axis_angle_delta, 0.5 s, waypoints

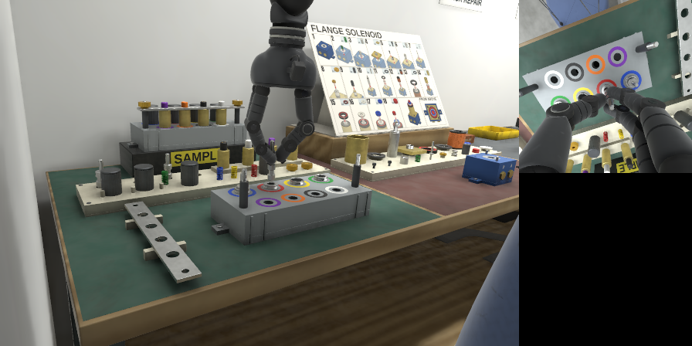R 589 17 119, 2 4 -100, 38 92 4, 0, tips 0 -10 176, 15 12 178, -15 7 177. Base. Camera 55 386 268, 81 -51 -28, -52 -85 4

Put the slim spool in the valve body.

position: 0.1 -0.2 -0.7; rotation: 0.97 -0.23 -0.01 2.4; thumb: 0.0 0.5 -0.2; index: 0.0 -0.5 -0.2; middle: 0.0 -0.2 -0.1
base: 0.0 0.0 0.0
